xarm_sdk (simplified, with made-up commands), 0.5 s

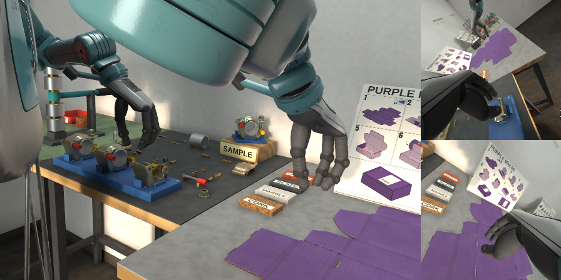R 521 -243 146, 0 0 -100, 100 0 0, 17, tips 15 31 124, 21 62 126, 4 63 125. L 332 108 127, 0 0 -100, -74 67 0, 22, tips 15 -28 124, 23 -65 126, 7 -66 125. Base. Camera 147 -630 335, 43 87 -25, 90 -43 6
right.set_servo_cartesian([520.8, -242.7, 146.4, -179.9, 0.2, 90.2])
right.set_gripper_position(147)
right.move_thumb(15.0, 31.3, 124.0)
right.move_index(21.2, 62.4, 125.6)
right.move_middle(3.9, 63.2, 125.5)
left.set_servo_cartesian([332.4, 108.0, 127.3, 179.8, 0.0, -132.0])
left.set_gripper_position(195)
left.move_thumb(15.2, -28.3, 124.2)
left.move_index(23.5, -65.1, 125.5)
left.move_middle(7.0, -65.6, 125.3)
base.move(0.0, 0.0, 0.0)

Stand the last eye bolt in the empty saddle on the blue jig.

right.set_servo_cartesian([520.2, -242.1, 146.7, -180.0, 0.2, 90.2])
right.set_gripper_position(152)
right.move_thumb(15.1, 31.0, 124.0)
right.move_index(21.1, 62.7, 125.5)
right.move_middle(3.9, 63.8, 125.4)
left.move_thumb(15.6, -28.2, 124.2)
left.move_index(23.5, -64.8, 125.5)
left.move_middle(6.9, -65.6, 125.3)
base.move(-10.5, -2.0, 12.1)
